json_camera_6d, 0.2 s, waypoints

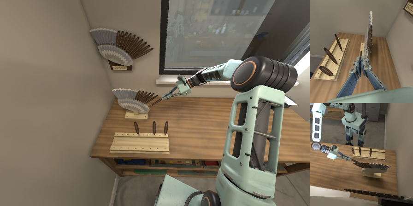R 67 -38 728, -78 44 45, -22 -86 46, 2. Base. Head 24 45. Camera 737, 0 -71 -71
{"arm": {"position": [0.067, -0.038, 0.728], "rotation": [-0.586, -0.262, -0.767, -0.219, -0.860, 0.461], "gripper": 0.002}, "base": [0.000, 0.000, 0.000], "head": [0.417, 0.784]}

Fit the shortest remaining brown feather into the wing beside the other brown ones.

{"arm": {"position": [0.067, -0.060, 0.753], "rotation": [-0.531, -0.262, -0.806, -0.225, -0.873, 0.432], "gripper": 0.000}, "base": [0.000, -0.001, 0.000], "head": [0.416, 0.784]}
